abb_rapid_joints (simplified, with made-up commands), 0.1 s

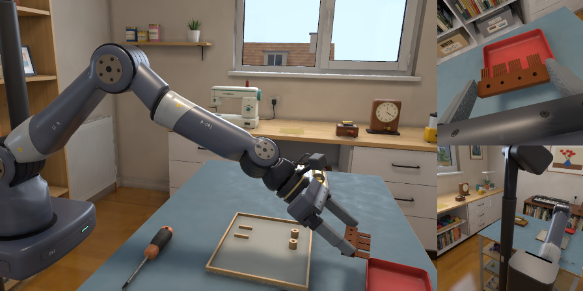R joints -4 58 57 -45 14 -128, 827 15 101, 81 -12 -57, -16 -99 -1, 95. Torso joints 444. Base. Camera 735 -606 422, -25 93 -26, 96 27 2
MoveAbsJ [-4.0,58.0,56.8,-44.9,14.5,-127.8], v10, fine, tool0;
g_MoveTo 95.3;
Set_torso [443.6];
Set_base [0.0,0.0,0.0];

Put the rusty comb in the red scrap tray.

MoveAbsJ [-4.0,58.3,56.6,-45.0,14.4,-127.8], v20, fine, tool0;
g_MoveTo 85.9;
